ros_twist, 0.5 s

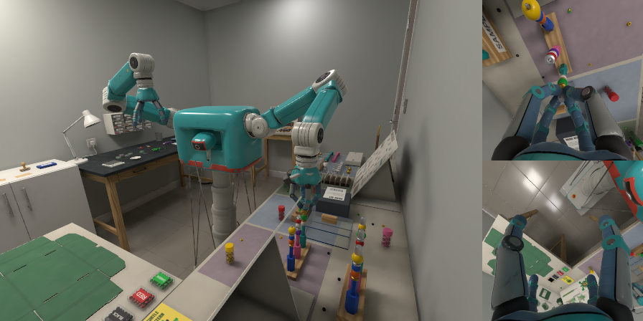R 349 -61 398, 0 0 -100, 0 100 0, 126, tips 0 -73 123, 72 0 123, 0 72 123, -72 0 123. L 322 560 159, 1 0 -100, 46 -89 0, 7, tips 0 10 123, 11 0 123, 0 -11 123, -9 0 123. Base. Camera 935 734 496, -80 -52 -29, -53 85 -5

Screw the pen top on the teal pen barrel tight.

right_twist: {linear: {x: 0.000, y: 0.000, z: 0.000}, angular: {x: 0.00, y: 0.00, z: 0.00}}
right_gripper: {position: 0.126}
right_thumb: {thumb_x: 0.000, thumb_y: 0.000, thumb_z: 0.000}
right_index: {index_x: 0.000, index_y: 0.000, index_z: 0.000}
right_middle: {middle_x: 0.000, middle_y: 0.000, middle_z: 0.000}
right_ring: {ring_x: 0.000, ring_y: 0.000, ring_z: 0.000}
left_twist: {linear: {x: -0.002, y: 0.000, z: 0.000}, angular: {x: 0.02, y: -0.01, z: -1.99}}
left_gripper: {position: 0.000}
left_thumb: {thumb_x: 0.000, thumb_y: -0.004, thumb_z: -0.002}
left_index: {index_x: -0.005, index_y: 0.000, index_z: -0.003}
left_middle: {middle_x: 0.000, middle_y: 0.008, middle_z: -0.004}
left_ring: {ring_x: 0.006, ring_y: 0.000, ring_z: -0.004}
cmd_vel: {linear: {x: 0.000, y: 0.000}, angular: {z: 0.000}}
